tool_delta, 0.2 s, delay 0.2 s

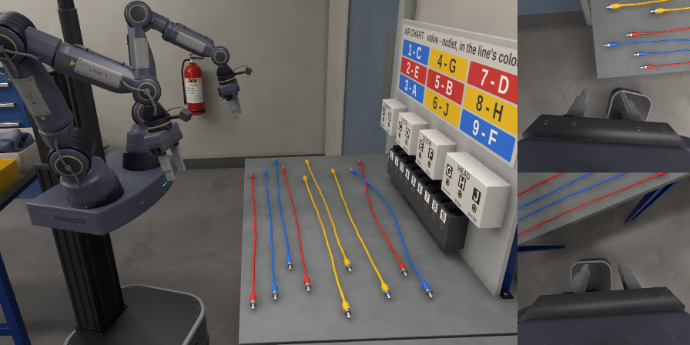R -237 438 1023, 22 97 -5, -26 0 -97, 53. L -99 438 1583, 23 97 -3, -15 0 -99, 54. Base. Camera 639, -1 40 92, 100 3 0

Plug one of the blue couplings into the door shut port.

R509565453501521497476 L520581456503520488475
